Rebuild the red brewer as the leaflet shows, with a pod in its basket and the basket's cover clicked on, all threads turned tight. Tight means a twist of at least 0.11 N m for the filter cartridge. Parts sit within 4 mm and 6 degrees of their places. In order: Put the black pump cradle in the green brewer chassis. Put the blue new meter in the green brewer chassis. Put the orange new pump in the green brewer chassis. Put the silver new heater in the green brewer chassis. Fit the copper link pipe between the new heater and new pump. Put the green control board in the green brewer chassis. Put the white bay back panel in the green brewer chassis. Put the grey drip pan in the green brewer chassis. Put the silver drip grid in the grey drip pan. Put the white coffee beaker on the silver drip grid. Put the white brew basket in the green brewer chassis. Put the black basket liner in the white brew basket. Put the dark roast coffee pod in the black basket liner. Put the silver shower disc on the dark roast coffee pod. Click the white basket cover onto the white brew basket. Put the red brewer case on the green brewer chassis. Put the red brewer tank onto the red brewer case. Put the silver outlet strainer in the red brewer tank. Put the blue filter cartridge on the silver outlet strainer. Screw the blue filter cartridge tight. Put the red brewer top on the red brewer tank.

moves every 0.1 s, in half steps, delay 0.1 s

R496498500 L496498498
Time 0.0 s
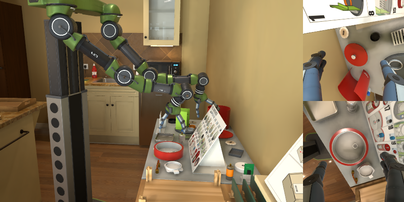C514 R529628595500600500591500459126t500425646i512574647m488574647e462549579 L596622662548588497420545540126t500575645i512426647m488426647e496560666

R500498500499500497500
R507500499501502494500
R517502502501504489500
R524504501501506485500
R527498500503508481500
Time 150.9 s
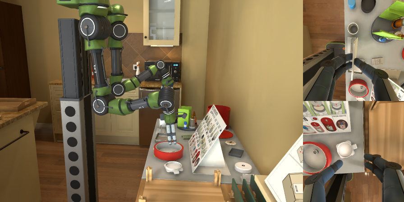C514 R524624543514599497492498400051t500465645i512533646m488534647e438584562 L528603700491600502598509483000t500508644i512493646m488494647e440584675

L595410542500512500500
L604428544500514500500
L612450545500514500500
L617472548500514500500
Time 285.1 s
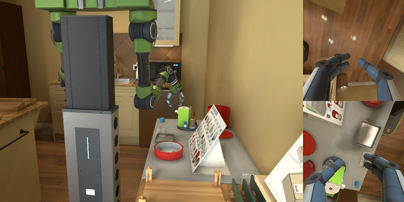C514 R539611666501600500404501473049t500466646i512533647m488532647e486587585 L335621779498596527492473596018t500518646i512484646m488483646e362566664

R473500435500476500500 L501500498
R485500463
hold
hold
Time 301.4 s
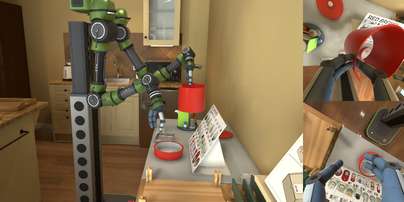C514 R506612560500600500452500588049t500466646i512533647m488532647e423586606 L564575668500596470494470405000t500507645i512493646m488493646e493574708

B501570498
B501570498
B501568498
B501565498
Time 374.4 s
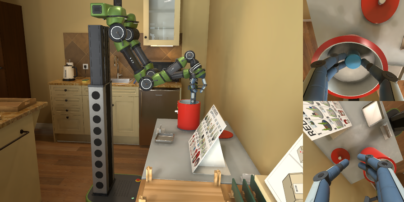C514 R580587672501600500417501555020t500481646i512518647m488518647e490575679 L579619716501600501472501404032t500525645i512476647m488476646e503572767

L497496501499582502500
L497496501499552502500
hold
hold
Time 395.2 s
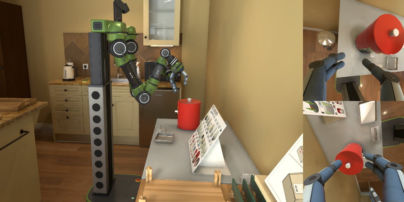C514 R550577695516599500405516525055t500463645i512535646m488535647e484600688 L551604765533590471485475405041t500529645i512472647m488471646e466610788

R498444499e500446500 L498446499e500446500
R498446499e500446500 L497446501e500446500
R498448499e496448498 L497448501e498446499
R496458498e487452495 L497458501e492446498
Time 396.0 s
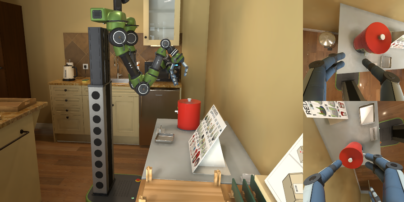C514 R550563695516599500405516525055t500463645i512535646m488535647e482585688 L550589765533590471485475405041t500529645i512472647m488471646e465594788

hold
hold
R497498501
hold
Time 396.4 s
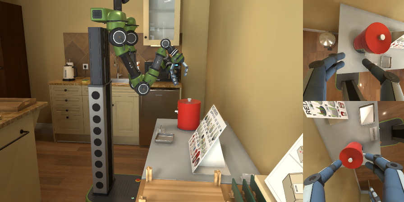C514 R550563695516599500405516525055t500463645i512535646m488535647e482585688 L551589765533590471485475405041t500529645i512472647m488471646e465594788

hold
hold
hold
hold
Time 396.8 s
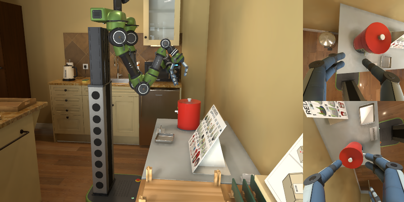C514 R550563695516599500405516525055t500463645i512535646m488535647e482585688 L551589765533590471485475405041t500529645i512472647m488471646e465594788

hold
hold
hold
hold
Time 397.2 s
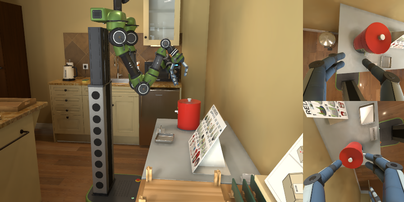C514 R550563695516599500405516525055t500463645i512535646m488535647e482585688 L551589765533590471485475405041t500529645i512472647m488471646e465594788

done
